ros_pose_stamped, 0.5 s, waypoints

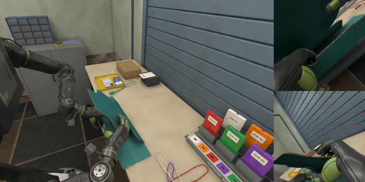R 421 -106 129, 1 99 -13, 94 4 34, 52, tips 15 13 124, 21 80 125, 4 80 125, -12 80 122, -28 83 109. L 405 12 2, 33 -5 -94, -93 16 -33, 66, tips 15 -7 125, 21 -87 126, 4 -89 125, -12 -87 122, -27 -89 109. Base. Camera 319 -568 592, 36 76 -55, 91 -42 2
right_pose: {position: {x: 0.4214, y: -0.1063, z: 0.1287}, orientation: {x: -0.432, y: -0.616, z: -0.541, w: 0.375}}
right_gripper: {position: 0.0523}
right_thumb: {thumb_x: 0.0153, thumb_y: 0.0129, thumb_z: 0.1239}
right_index: {index_x: 0.0211, index_y: 0.0801, index_z: 0.1253}
right_middle: {middle_x: 0.0045, middle_y: 0.0803, middle_z: 0.1251}
right_ring: {ring_x: -0.0124, ring_y: 0.0804, ring_z: 0.1217}
right_little: {little_x: -0.0279, little_y: 0.0831, little_z: 0.1089}
left_pose: {position: {x: 0.4052, y: 0.0119, z: 0.0023}, orientation: {x: -0.637, y: 0.752, z: -0.128, w: 0.111}}
left_gripper: {position: 0.0662}
left_thumb: {thumb_x: 0.0152, thumb_y: -0.0072, thumb_z: 0.1245}
left_index: {index_x: 0.0208, index_y: -0.0872, index_z: 0.1259}
left_middle: {middle_x: 0.0041, middle_y: -0.0895, middle_z: 0.1250}
left_ring: {ring_x: -0.0124, ring_y: -0.0868, ring_z: 0.1216}
left_little: {little_x: -0.0275, little_y: -0.0891, little_z: 0.1092}
base: {forward: 0.0000, left: 0.0000, turn_left: 0.000}

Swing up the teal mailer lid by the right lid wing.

right_pose: {position: {x: 0.5198, y: -0.1369, z: 0.1652}, orientation: {x: -0.571, y: -0.471, z: -0.420, w: 0.525}}
right_thumb: {thumb_x: 0.0154, thumb_y: 0.0130, thumb_z: 0.1239}
right_index: {index_x: 0.0212, index_y: 0.0800, index_z: 0.1253}
right_middle: {middle_x: 0.0045, middle_y: 0.0802, middle_z: 0.1251}
right_ring: {ring_x: -0.0124, ring_y: 0.0814, ring_z: 0.1217}
right_little: {little_x: -0.0276, little_y: 0.0829, little_z: 0.1094}
left_pose: {position: {x: 0.4001, y: 0.0129, z: -0.0121}, orientation: {x: -0.637, y: 0.758, z: -0.107, w: 0.094}}
left_gripper: {position: 0.0509}
left_thumb: {thumb_x: 0.0151, thumb_y: -0.0079, thumb_z: 0.1245}
left_index: {index_x: 0.0208, index_y: -0.0872, index_z: 0.1249}
left_middle: {middle_x: 0.0051, middle_y: -0.0664, middle_z: 0.1230}
left_ring: {ring_x: -0.0124, ring_y: -0.0862, ring_z: 0.1216}
left_little: {little_x: -0.0273, little_y: -0.0882, little_z: 0.1093}
base: {forward: 0.0000, left: -0.0001, turn_left: 0.000}
